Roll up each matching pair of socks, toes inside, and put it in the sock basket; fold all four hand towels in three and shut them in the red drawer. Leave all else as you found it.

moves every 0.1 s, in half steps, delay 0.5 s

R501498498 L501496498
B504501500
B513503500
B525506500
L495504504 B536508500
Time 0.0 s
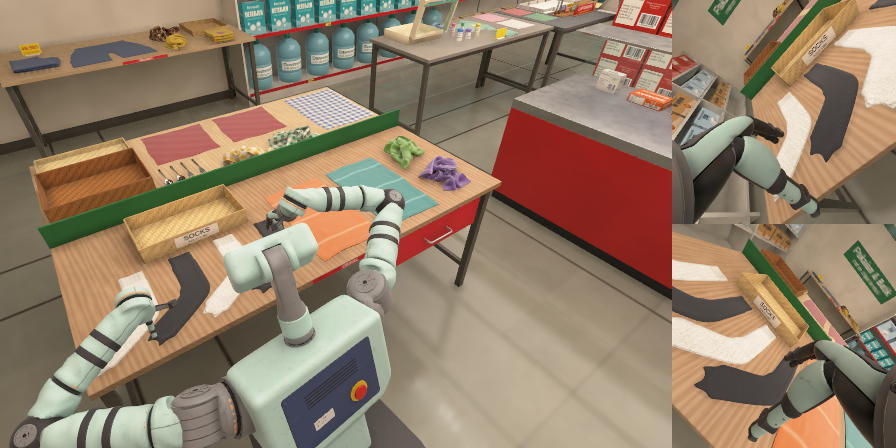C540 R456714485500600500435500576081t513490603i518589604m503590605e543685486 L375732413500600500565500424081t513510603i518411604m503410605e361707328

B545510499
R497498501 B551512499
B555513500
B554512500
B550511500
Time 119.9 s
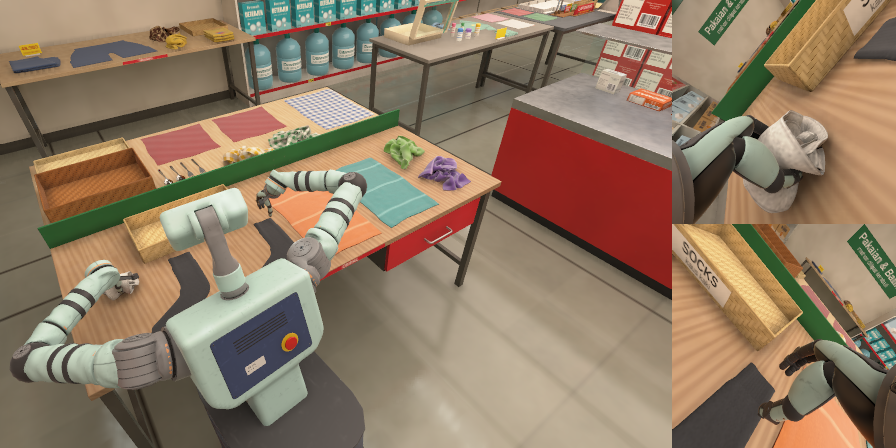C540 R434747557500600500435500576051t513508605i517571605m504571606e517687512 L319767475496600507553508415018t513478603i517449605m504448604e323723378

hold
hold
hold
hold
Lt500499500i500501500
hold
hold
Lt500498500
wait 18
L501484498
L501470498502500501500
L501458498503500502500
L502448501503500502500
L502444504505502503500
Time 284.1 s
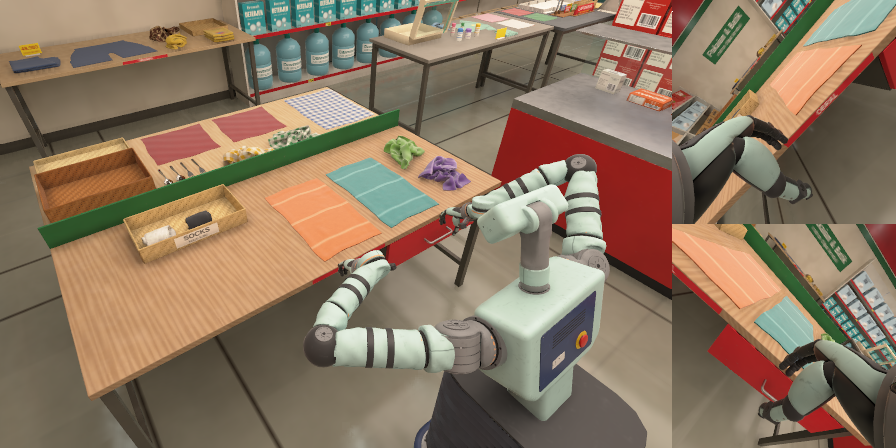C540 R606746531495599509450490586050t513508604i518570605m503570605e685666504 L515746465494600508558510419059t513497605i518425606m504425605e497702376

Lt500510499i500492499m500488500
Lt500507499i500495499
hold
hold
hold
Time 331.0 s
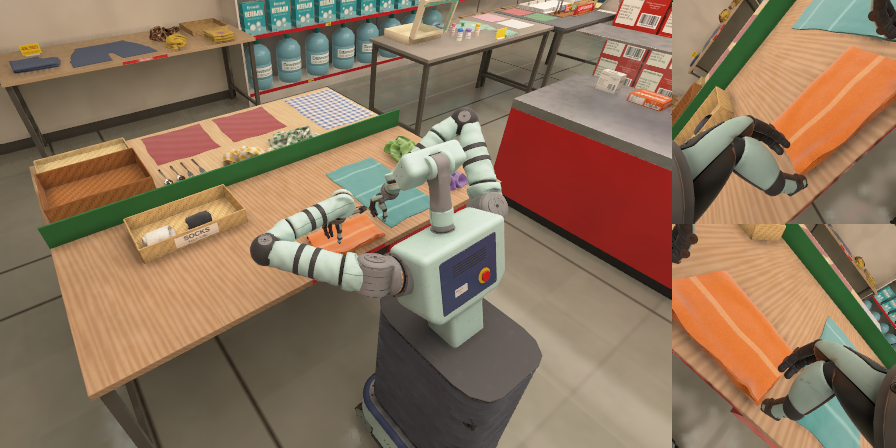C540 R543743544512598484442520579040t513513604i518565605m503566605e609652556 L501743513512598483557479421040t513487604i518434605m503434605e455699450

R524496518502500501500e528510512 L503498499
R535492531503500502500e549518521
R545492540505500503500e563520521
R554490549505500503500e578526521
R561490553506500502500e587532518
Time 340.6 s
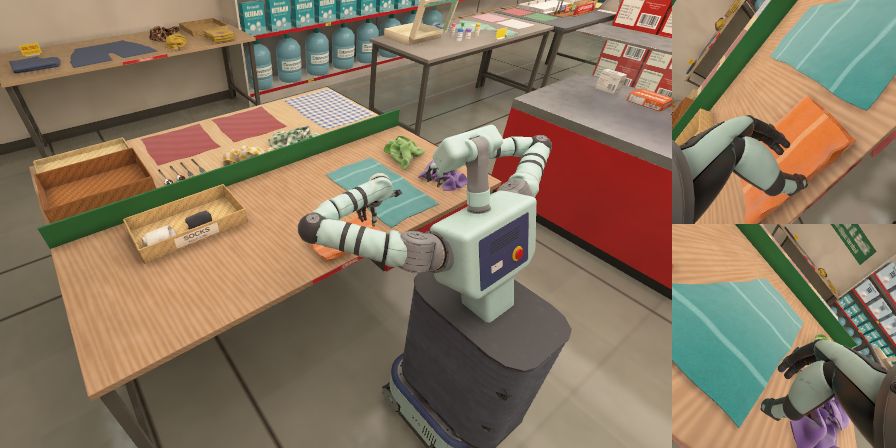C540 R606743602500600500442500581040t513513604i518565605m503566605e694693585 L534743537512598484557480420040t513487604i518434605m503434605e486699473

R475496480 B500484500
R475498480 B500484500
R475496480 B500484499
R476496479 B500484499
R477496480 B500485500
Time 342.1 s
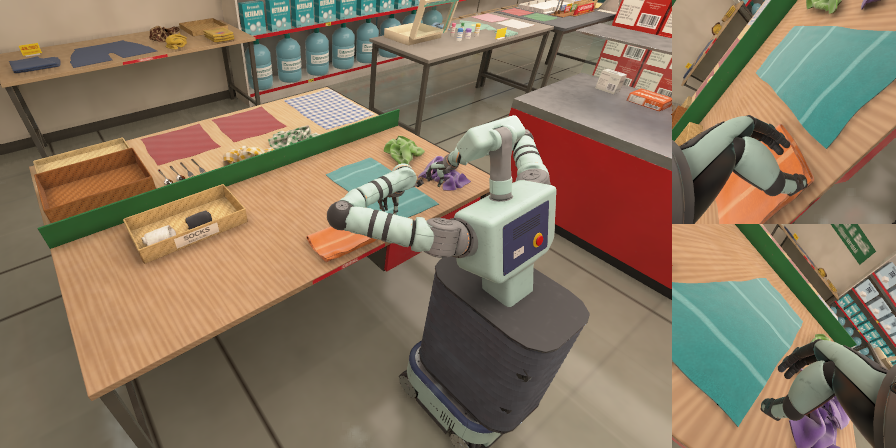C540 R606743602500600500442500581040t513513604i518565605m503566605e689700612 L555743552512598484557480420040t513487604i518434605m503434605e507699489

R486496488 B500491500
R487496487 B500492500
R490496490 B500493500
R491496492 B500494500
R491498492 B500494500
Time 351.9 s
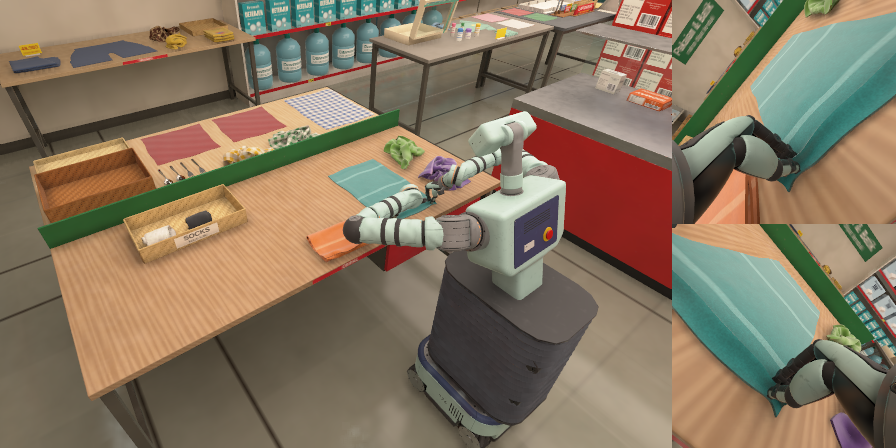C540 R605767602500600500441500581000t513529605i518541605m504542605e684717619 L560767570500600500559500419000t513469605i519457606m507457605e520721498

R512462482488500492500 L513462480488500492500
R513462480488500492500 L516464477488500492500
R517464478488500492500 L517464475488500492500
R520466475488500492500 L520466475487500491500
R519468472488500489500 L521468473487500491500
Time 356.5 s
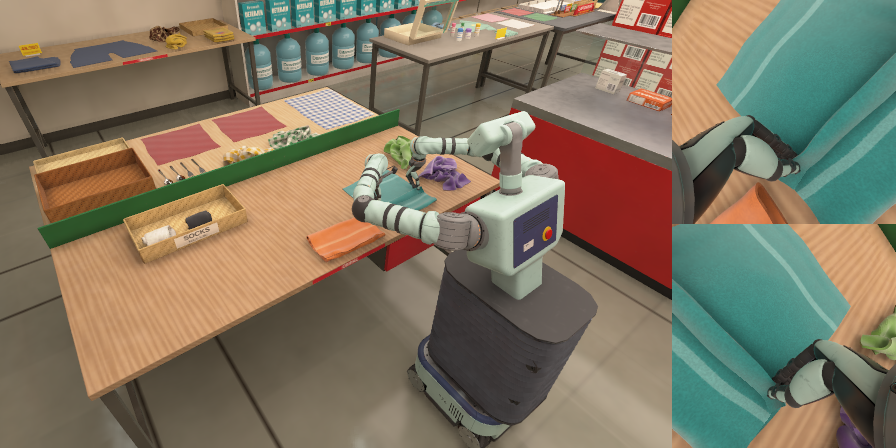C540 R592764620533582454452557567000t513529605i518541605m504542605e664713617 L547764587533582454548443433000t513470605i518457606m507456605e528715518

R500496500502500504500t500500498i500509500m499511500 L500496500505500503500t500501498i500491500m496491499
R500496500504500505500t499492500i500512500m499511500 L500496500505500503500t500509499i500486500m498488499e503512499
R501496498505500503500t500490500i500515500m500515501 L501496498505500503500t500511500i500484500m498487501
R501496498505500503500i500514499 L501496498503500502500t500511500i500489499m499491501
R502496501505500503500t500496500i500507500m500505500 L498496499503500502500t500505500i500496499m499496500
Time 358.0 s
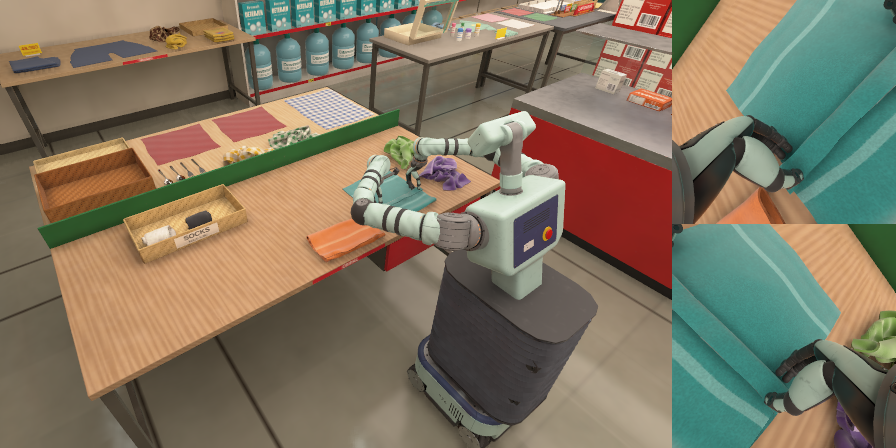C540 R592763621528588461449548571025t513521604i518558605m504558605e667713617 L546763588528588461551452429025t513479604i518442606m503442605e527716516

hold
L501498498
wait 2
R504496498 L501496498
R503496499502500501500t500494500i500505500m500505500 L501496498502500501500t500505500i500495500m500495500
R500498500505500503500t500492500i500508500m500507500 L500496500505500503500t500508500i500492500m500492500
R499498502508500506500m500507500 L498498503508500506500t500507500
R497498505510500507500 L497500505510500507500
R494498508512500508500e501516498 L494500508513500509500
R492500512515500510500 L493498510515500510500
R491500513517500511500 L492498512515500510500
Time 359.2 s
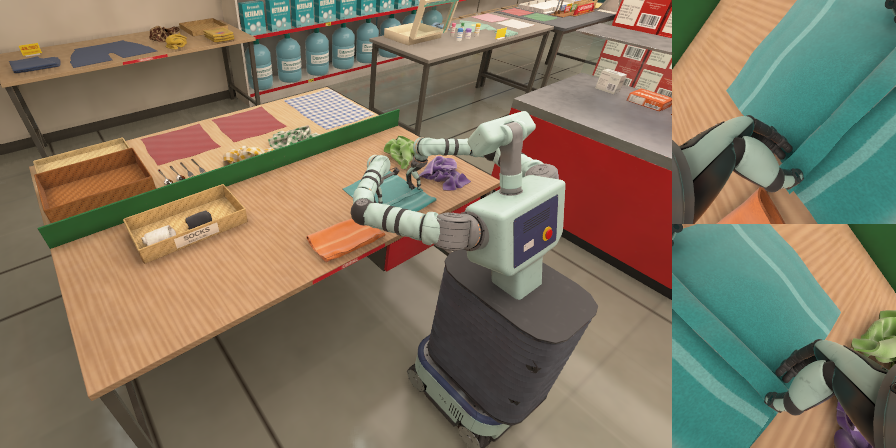C540 R592763621528588461449548571026t513521604i518559605m504559605e667713617 L546763588528588461551452429026t513480604i518442606m503442605e527716516

R491498513517500511500 L490498515517500511500
R489498517517500511500 L488498518517500511500
R487498520515500513500 L487498520517500511500
R485496522515500513500 L487496520517500511500
R487492520515500510500 L487492520515500510500
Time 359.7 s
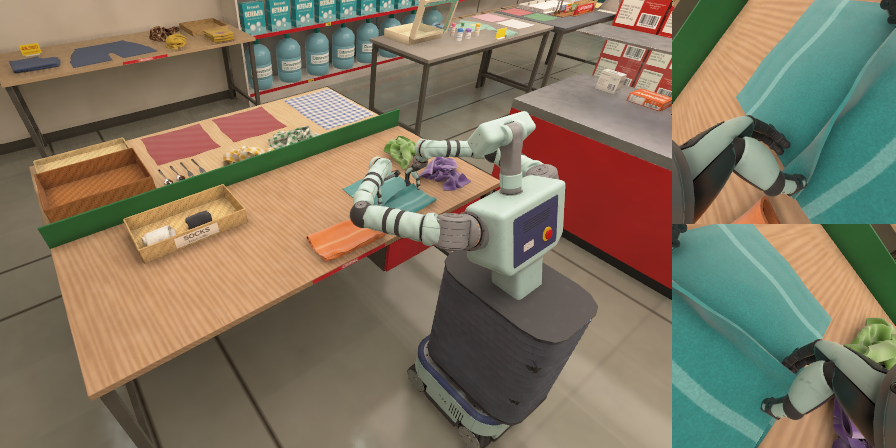C540 R590764624521593471446536576040t513514604i518566605m504566605e669715618 L544764591521593471555464424040t512487604i518434606m503434605e526718514

R488484518515500510500 L487484520515500510500
R488472518513500509500 L486474517514500512500
R488468518512500508500 L488468518510500510500
R485472519510500507500 L487472520510500507500
R484478520508500506500 L485478522508500506500
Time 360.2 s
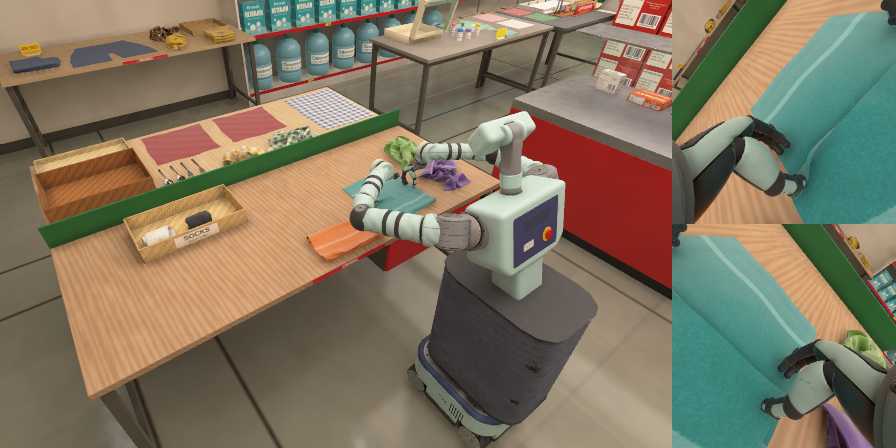C540 R586765630511598485442519580040t513513604i518566605m504566605e670718618 L540764597511598485557481420040t512487604i518434606m503434605e526721513

R484482523507500504500 L483480522507500504500
R483482525507500504500 L482482524507500504500
R482482526507500504500 L482484526507500504500
R482484526507500504500 L482486526505500503500
R483490525505500503500 L483488525505500503500
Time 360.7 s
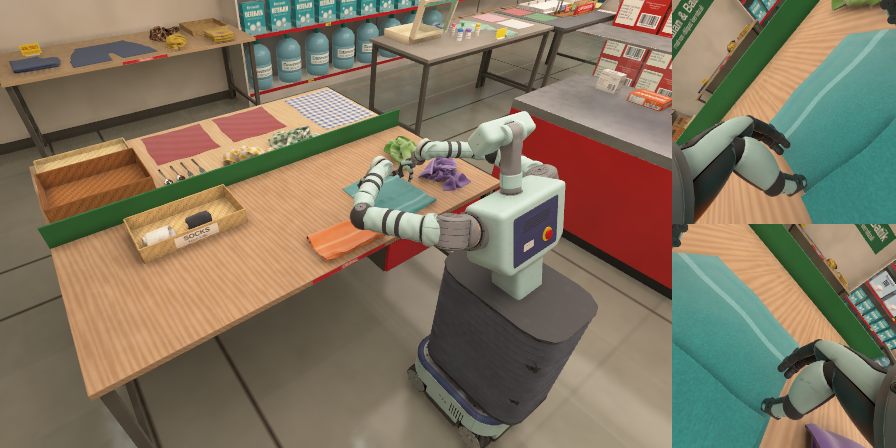C540 R581759636503600496442505581040t513513604i518566605m504566605e669716617 L536759603503600496558495419040t512487604i518434606m503434605e526719514

R485494522505500503500 L487492520505500503500
R489494517 L490494515505500503500
R492494509502500504500 L492494509
L498494503
hold
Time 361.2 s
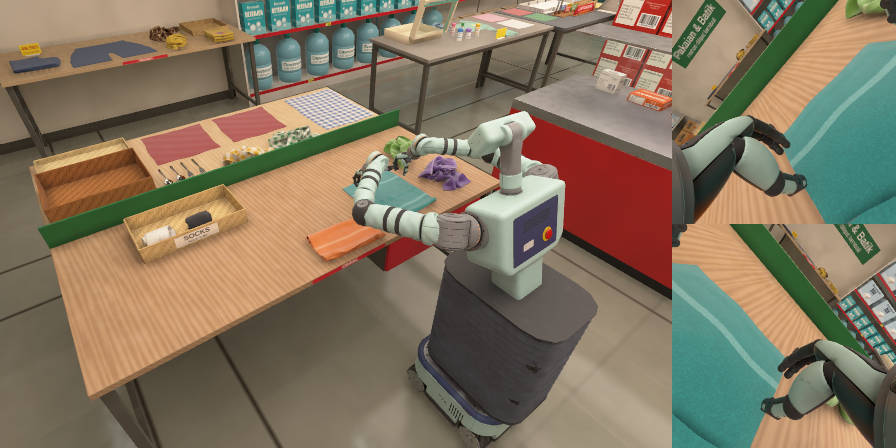C540 R576755644499600502441498581040t513513604i518566605m504566605e665715617 L530755611499600501558501419040t512487604i518434606m503434605e529718518

hold
hold
R498498506 L497500505
R493500514498500499500 L491502513498500499500
R487504520497500498500 L487504520
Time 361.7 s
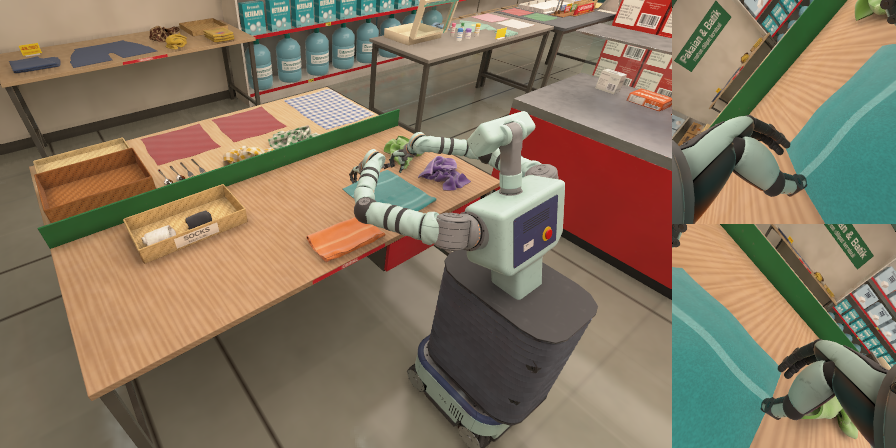C540 R572754648497600504441495581040t513513604i518566605m504566605e662716616 L527754615497600504558505419040t512487604i518434606m503434605e530718520

R483510525497500498500 L482508524497500498500
R482516526498500496500 L480514525497500498500
R483518525497500498500 L484518523497500498500
R487520520498500499500 L488522518
R491522513 L491522513
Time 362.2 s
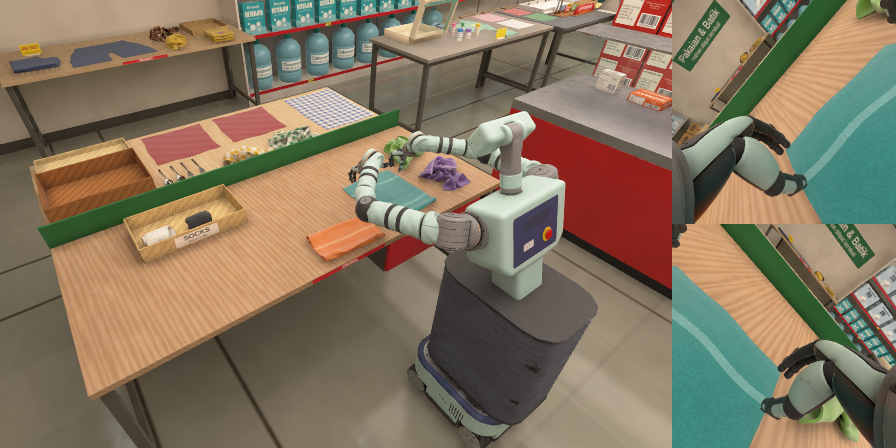C540 R571755650497600503441496581040t513513604i518566605m504566605e661715615 L526755617498600503558504419040t512487604i518434606m503434605e531718522

R494520508 L494518508
R498516503 L498514503
hold
L502500497
R502496497
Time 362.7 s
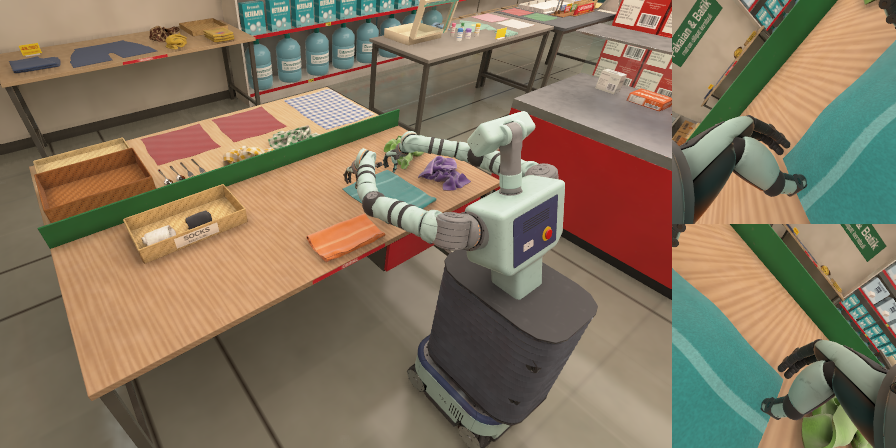C540 R566761657500600500441500581040t513513604i518566605m504566605e651716611 L521761624500600500558500419040t512487604i518434606m503434605e538718529

hold
hold
hold
hold
R505496496 L503494495
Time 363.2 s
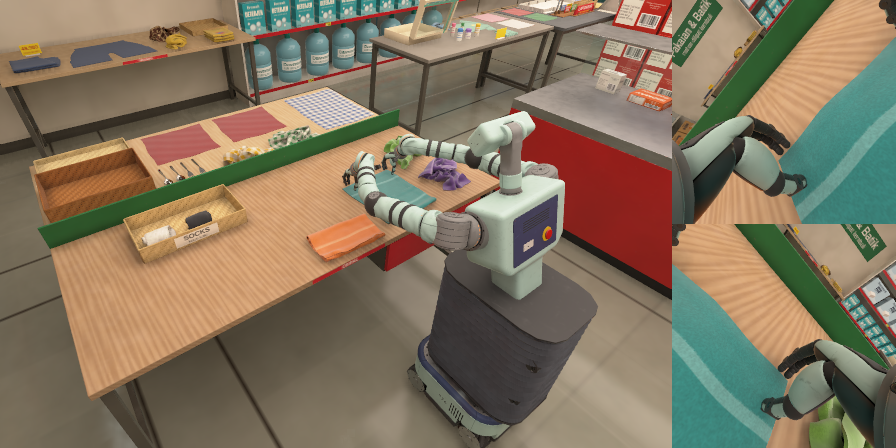C540 R565764658500600500441500581040t513513604i518566605m504566605e648717609 L520764625500600500558500419040t512487604i518434606m503434605e540719531

hold
R503496495
hold
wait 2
R504500498 L502500497
R504504498 L502506497
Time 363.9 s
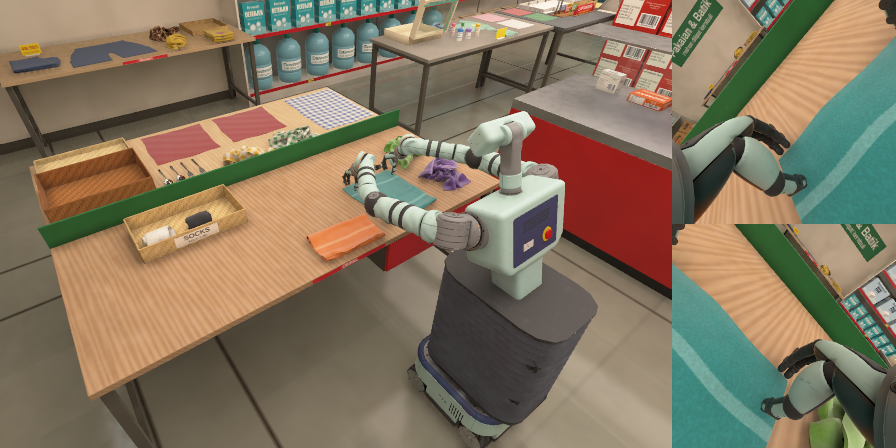C540 R565764658500600500441500581040t513513604i518566605m504566605e648717609 L520764625500600500558500419040t512487604i518434606m503434605e540719531

R502506497 L501510498
R501506498 L499510497
R501504498 L499510497
R501500498 L501510498
R503500499 L502508497
R502504497 L502510497
hold
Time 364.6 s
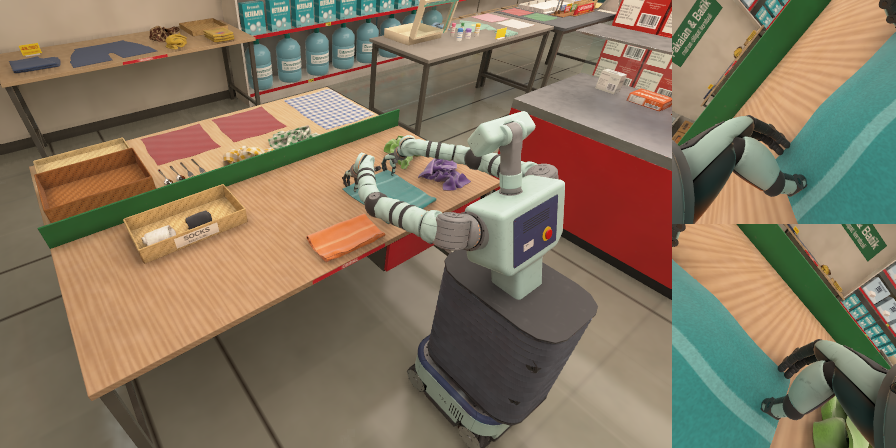C540 R565766658500600500441500581040t513513604i518566605m504566605e648718608 L520766625500600500558500419040t512487604i518434606m503434605e540720531

R501500498 L501508498
Rt500499500 L501506498m501500501
R501500498 Lt501500501
hold
R503500499
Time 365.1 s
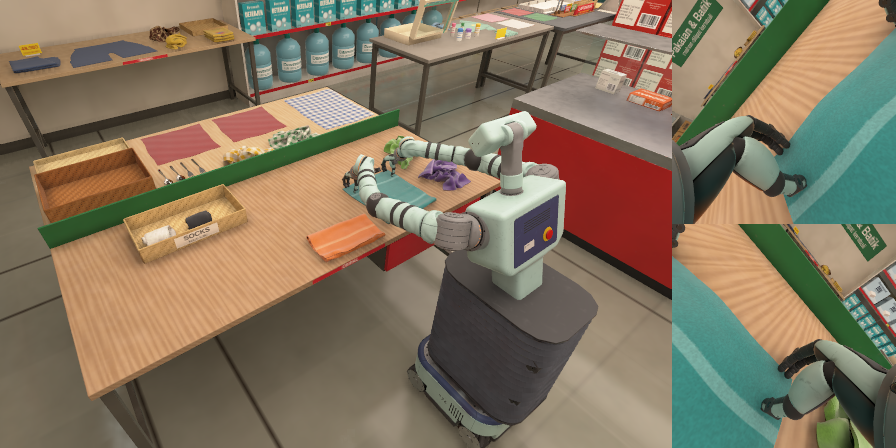C540 R565767659500600500441500581040t513514604i518566605m504566605e646719607 L520768625499600501558501419040t512487604i517435605m503434605e541721532

Rm500500501 Li501499500m500499500
hold
Rt500502500i500497500m500498500 L502506497t501496500i500503500m500503500
R502502497t500505500i500495500m500495500 L503504495t501494500i500505500m500505500
R503502495m500495500 L503504495
R506500494i500495500m500495500 L504504493i500505500m500505500
R506500494t500504500i500495500m500495500 L504504493t501494499i500505500m500505500
R506502494t500504500i500495500m500495500 L504504493t501494499i500505500m500505500
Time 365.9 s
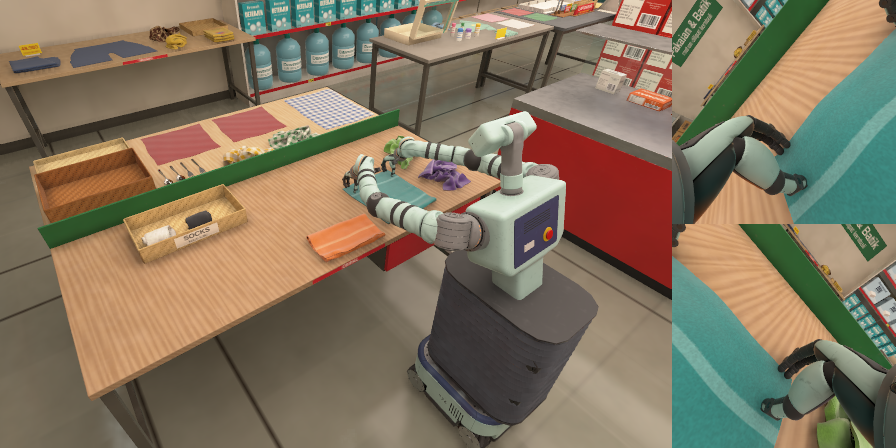C540 R565767659500600500441500581040t513513604i518565605m504565605e646719607 L520768625499600500558501419040t512487605i518435605m504435605e541721532

R506502494t500504500i500495500m500495500 L504504493i500505500m500505500
R507502493t500504500i500495500m500495500 L503504492t501496500i500506500m500505500
Rt500504500i500495500m500495500 L503504492t500496500i500506500m500505500
R506502494t500504500i500494500m500495500 L504504493i500506500m500505500
R506502492t500504500i500494500m500495500 L504504493t500496500i500506500m500505500
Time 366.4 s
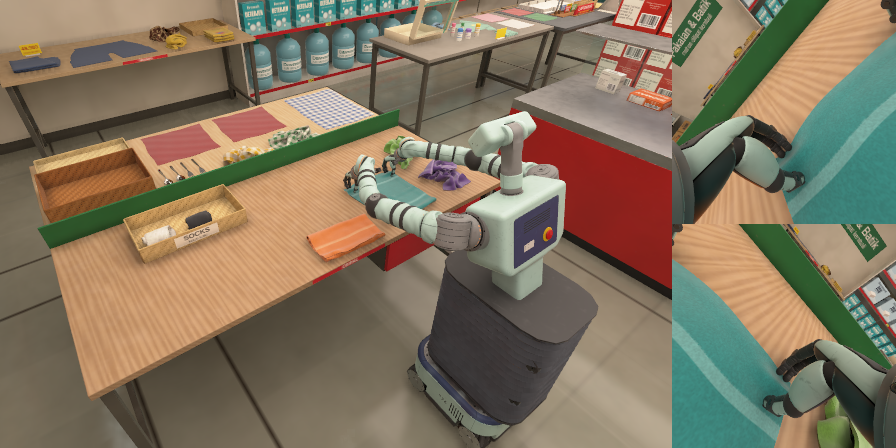C540 R565767658500600500441500581029t513517604i518559605m504559605e647719608 L520768625500600500558501419029t512482605i518441605m504442605e540721531

Rt500504500i500494500m500495500 L504506493t500496500i500506499m500505500
R506504494t500504500i500494500m500495500 L503506492t501496500i500507499m500505500
R506504494t500505500i500494500m500495500 L503506492t501496500i500506499m500505500
R506502494i500493499m500495500 L503504492t501496500i500505500m500505500
R506504494t500505500i500493499m500495500 L503504492498500499500t500495500i500505500m500505500
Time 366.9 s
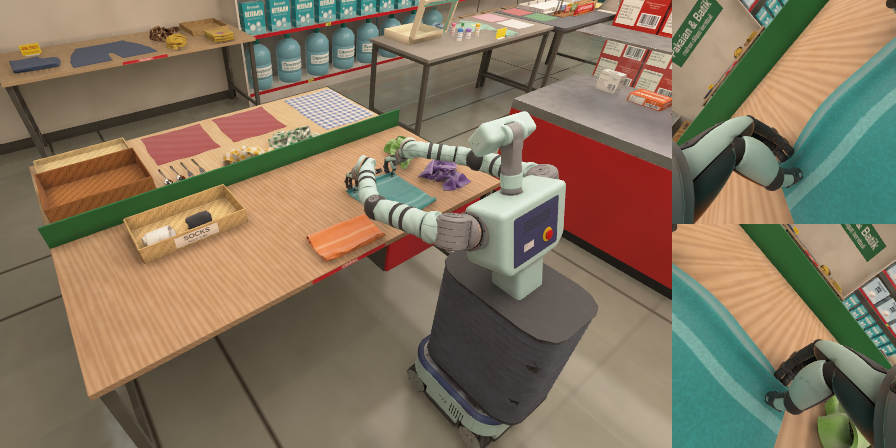C540 R566767657500600500441499581017t513523604i518552606m504551605e649720609 L521768624499600501558501419017t512477604i518448606m504449605e539722529

R506504494t500506500i500493498m500494500 L504506493t500494500i500506500m500506500
Ri500497499m500494499 L504506493i500507498m500501499
R503504495t500504499i499497499m500498499 L503504495t500495499m500502499
R502504497t501517495i498489496m500494497 Lt502483495i498511496m500507497
Rt503528488i497480491m501490494 Lt503472488i497516492m500512495
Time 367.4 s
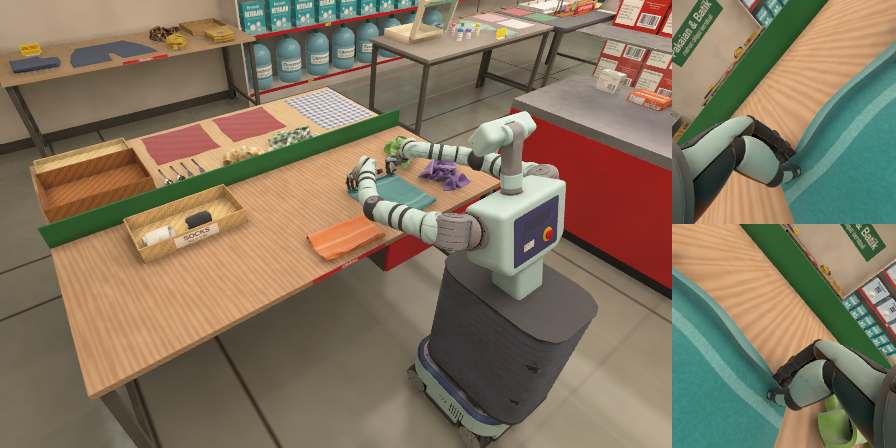C540 R567767656500600500441499581006t513527605i518545606m504546606e651720610 L522768622500600501558501419007t513474605i518454606m504454606e538722528

Rt504535482i497475487m501487493 Lt505464482i497522488m501514493
hold
R502502497t504534482
Rm501486492
Rt505535482
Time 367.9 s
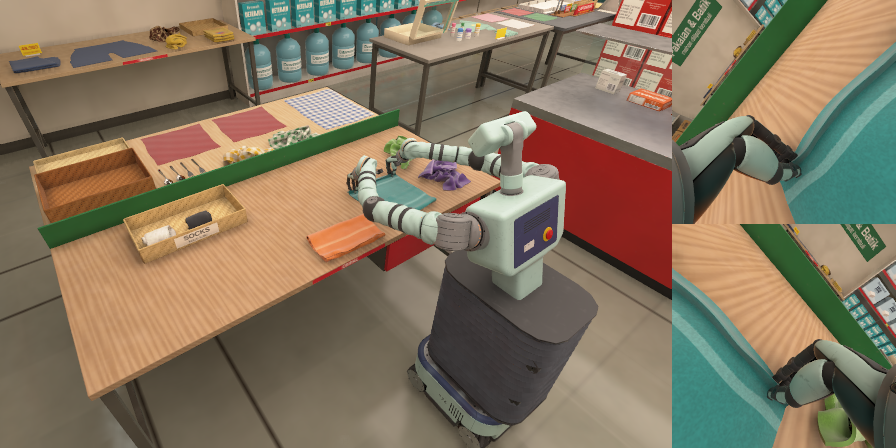C540 R567767655500600500441500581003t512529605i517544606m503544606e652720610 L522767622500600500558500419003t512473605i518458605m504456606e538722528

R503494495502500501500 L502496494502500501500
R507484490505500503500 L504486491505500503500
R509472487507500504500 L506472487508500506500t505466483
R512462482508500506500 L510460482510500507500
R517458478510500510500 L513456477512498508500
R521458473512500511500 L517458475513498509500m503513493
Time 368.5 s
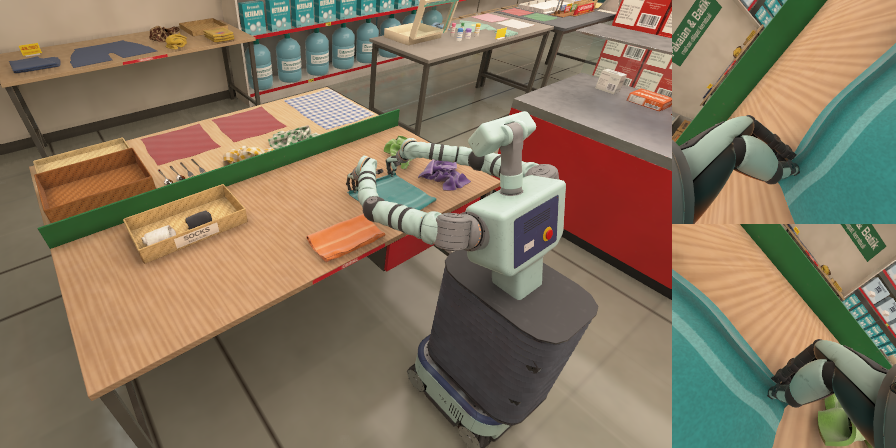C540 R568767655500600500441500581001t513529605i518542605m503544606e652720610 L522768622500600500558500419000t512471605i518458605m502457606e538722528

R522460471515500510500 L521460473513500509500
R523464470515500510500 L521464469515502510500
R521468469513500509500 L521470469513500509500
R520472470512500508500 L521474469512500508500
R518480476510500507500 L518480474510500507500
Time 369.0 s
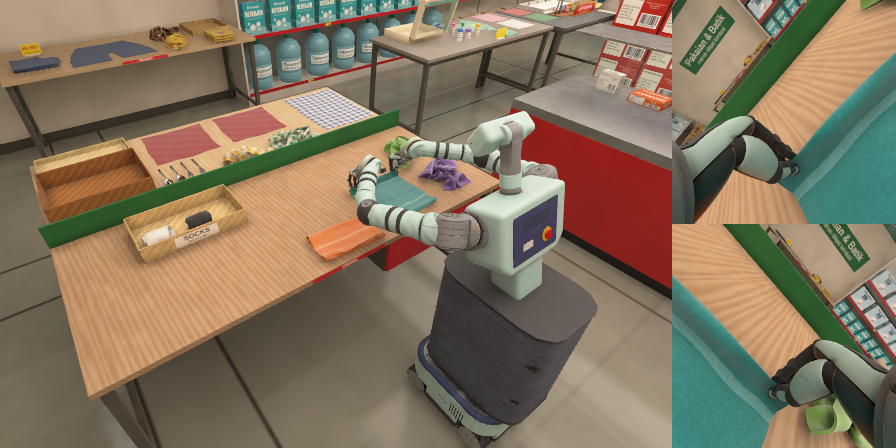C540 R570760652494600508442490581001t513529605i518542605m504544606e660719614 L524760619494599508558510419000t512470605i517458605m501457606e532722522

R513486480507500504500t504534482 L514486483507500504500
R508494488503500502500 L507492490
R502498497 L503496495
hold
hold
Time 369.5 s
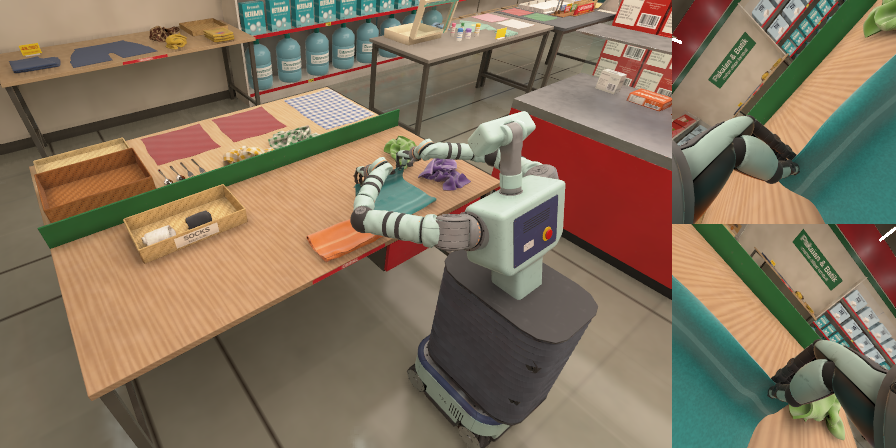C540 R575751645485597521443474578001t513530605i518542605m504544607e670719617 L529751612485597521557526422000t512470605i517458605m503457606e526723512

hold
hold
L500498500
R500500500
hold
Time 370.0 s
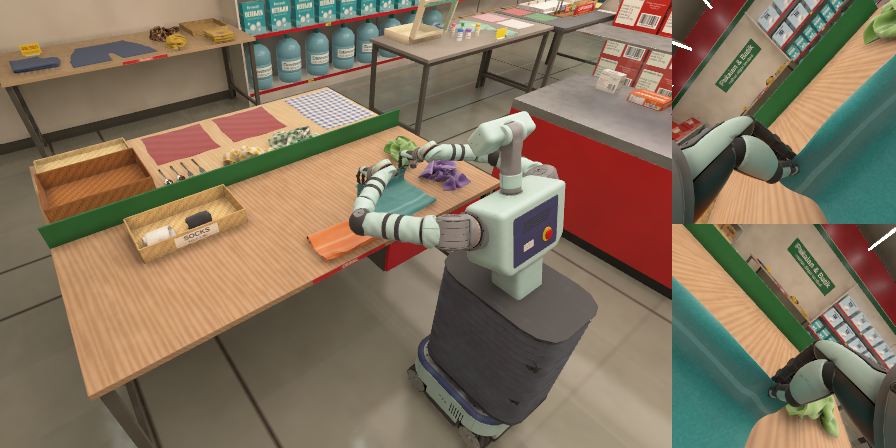C540 R577749643483595524444470577001t513530605i518542605m504544607e672720618 L531750609483596524556529423000t512470605i517458605m503457606e526723510

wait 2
R508492491502500501500e503494502 L506494492502500501500
R514490483503500502500 L511490483505500503500e496498492
R518488474505500503500 L518488474507500504500e493498486
R521488469507500504500 L522488467507500504500
R526488465508500506500 L525490464507500504500
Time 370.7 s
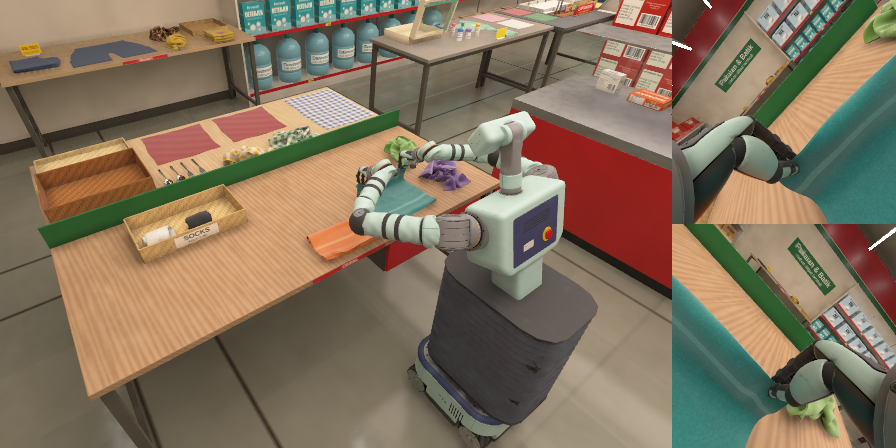C540 R576750643483596524444470577001t513530605i518542605m504544607e672720617 L531750610483596524556529422000t512470605i517458605m503457606e526723511

R529490461508500506500 L527492460507500507500
R528496459508500506500 L530494460507500507500
R528500459508500506500 L530498460507500504500
R530504460507500504500 L528504459507500504500
R530508460505500503500e516514498 L528510459507500504500e498516482
